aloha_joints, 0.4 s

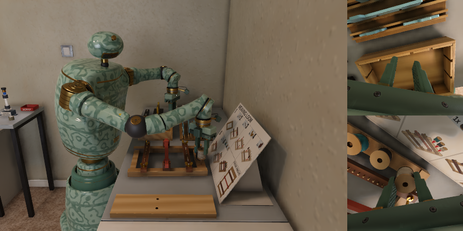R joints 85 11 -55 61 107 -134 27, 640 -115 92, 0 0 -100, 89 -46 0, 33. L joints 99 66 -82 134 129 -115 -85, 396 262 127, 0 0 -100, -19 -98 0, 30. Torso joints 209. Base. Camera 797 -1134 602, -26 91 -32, 96 27 1
[1.727, 1.158, -1.426, 2.340, 2.255, -2.013, -1.481, 0.27, 1.483, 0.185, -0.963, 1.064, 1.863, -2.342, 0.464, 0.30, 0.209, 0.000, 0.000, 0.000]

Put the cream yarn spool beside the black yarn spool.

[1.727, 1.158, -1.426, 2.340, 2.255, -2.013, -1.481, 0.27, 1.463, 0.181, -0.960, 1.058, 1.827, -2.314, 0.440, 0.21, 0.209, 0.000, 0.000, 0.000]
